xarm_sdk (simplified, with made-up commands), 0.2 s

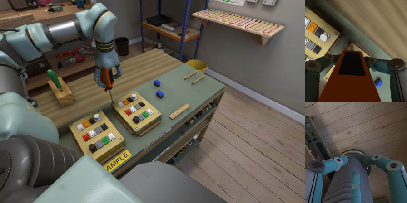R 443 -335 147, 0 0 -100, -89 -46 0, 38, tips 0 -27 146, 23 14 146, -23 13 147. L 385 482 201, -1 13 -99, 57 82 10, 33, tips 0 20 142, 27 -24 145, -11 13 136. Base. Head 36 46. Camera 87 45 582, 57 41 -72, 58 -81 0
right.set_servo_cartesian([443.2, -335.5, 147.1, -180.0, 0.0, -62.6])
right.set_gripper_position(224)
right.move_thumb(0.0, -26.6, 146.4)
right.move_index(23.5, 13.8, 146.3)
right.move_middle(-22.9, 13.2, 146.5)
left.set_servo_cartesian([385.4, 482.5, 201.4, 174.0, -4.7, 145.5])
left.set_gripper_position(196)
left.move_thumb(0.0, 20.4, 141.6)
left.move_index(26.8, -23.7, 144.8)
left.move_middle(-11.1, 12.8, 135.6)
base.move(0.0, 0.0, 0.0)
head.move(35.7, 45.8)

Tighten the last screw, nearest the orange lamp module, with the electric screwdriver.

right.set_servo_cartesian([444.3, -334.8, 147.0, -180.1, -0.1, -62.6])
right.set_gripper_position(225)
right.move_thumb(0.0, -26.7, 146.3)
right.move_index(23.5, 13.9, 146.2)
right.move_middle(-23.1, 13.2, 146.5)
left.set_servo_cartesian([384.8, 483.4, 190.7, 174.3, -4.1, 145.0])
left.set_gripper_position(104)
left.move_thumb(0.0, 8.2, 135.6)
left.move_index(-7.0, 3.9, 124.7)
left.move_middle(5.9, 3.5, 128.8)
base.move(0.1, 0.0, 0.0)
head.move(35.6, 45.8)
